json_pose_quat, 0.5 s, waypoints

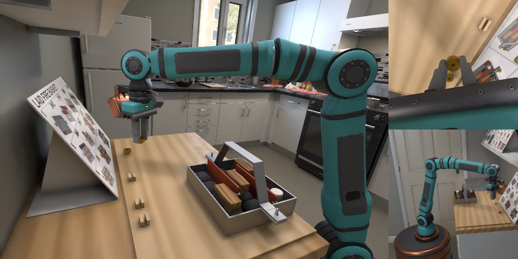R 743 -214 107, 0 0 -100, 63 77 0, 25. Camera 716 420 355, -22 -92 -32, -98 20 7
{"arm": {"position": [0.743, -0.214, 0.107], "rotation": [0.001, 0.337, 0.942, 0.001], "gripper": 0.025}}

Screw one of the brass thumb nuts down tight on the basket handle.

{"arm": {"position": [0.640, -0.186, 0.111], "rotation": [0.000, -0.073, 0.997, 0.000], "gripper": 0.012}}
